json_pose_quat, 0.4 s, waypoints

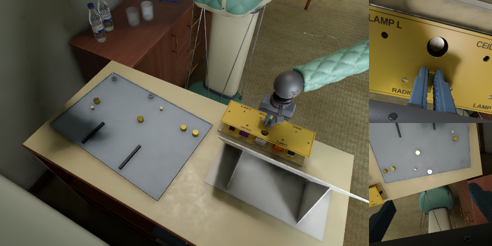R 736 -80 1365, 0 0 -100, 0 -100 0, 110. L 558 461 910, 0 1 -100, 6 -100 0, 10. Camera 1184 457 1660, -49 -30 -82, -53 85 1
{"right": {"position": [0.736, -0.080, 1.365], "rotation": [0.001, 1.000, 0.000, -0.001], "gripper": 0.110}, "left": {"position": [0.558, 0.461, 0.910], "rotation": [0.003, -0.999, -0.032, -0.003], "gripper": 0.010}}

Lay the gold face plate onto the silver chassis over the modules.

{"left": {"position": [0.558, 0.460, 0.904], "gripper": 0.000}}
